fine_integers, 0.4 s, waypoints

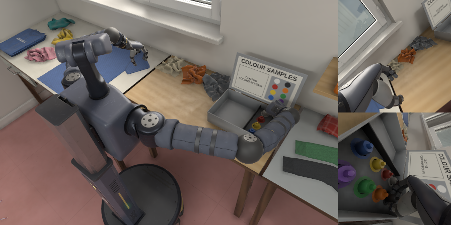R 602 -527 69, 55 -20 -81, 33 94 -1, 19, tips 15 29 124, 25 64 126, 6 62 125, -10 43 56, -22 42 51. L 423 179 262, 0 0 -100, -99 16 0, 49, tips 15 -15 125, 24 -79 126, 6 -79 126, -10 -40 66, -22 -39 60. Base. Camera -259 -649 1006, 47 47 -75, 61 -79 -11
60159,-52726,6935,4216,24845,-1464,1925,1515,2874,12432,2482,6376,12571,567,6221,12529,-1003,4312,5624,-2203,4209,5059,42297,17868,26245,20282,-23954,10,4908,1511,-1470,12458,2414,-7854,12596,604,-7902,12554,-980,-4038,6595,-2157,-3934,5954,0,0,0

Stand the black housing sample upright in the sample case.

60184,-52734,6466,4218,24841,-1460,428,1654,4048,12148,2340,5606,12365,634,5752,12318,-1012,4324,5619,-2170,4214,5044,42300,17876,26218,20282,-23955,3,4893,1542,-1500,12457,2413,-7874,12598,600,-7829,12551,-982,-4041,6609,-2138,-3934,5956,-1,0,-5
